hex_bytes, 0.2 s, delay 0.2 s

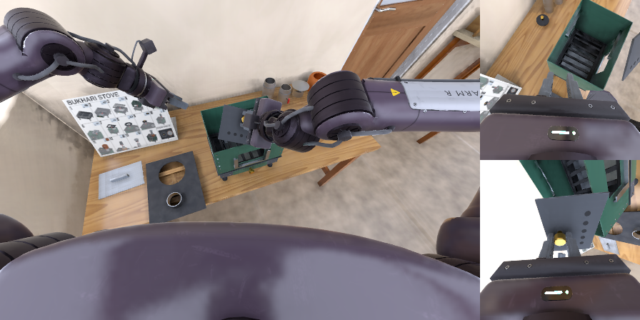R 16 348 338, -41 58 71, -21 69 -69, 23. L -192 353 419, 45 79 41, 67 0 -74, 26. Base. Camera 755, 0 87 50, 100 0 0

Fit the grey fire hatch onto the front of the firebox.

800800800800800800E43800800800800800800C397EF7AD7C1
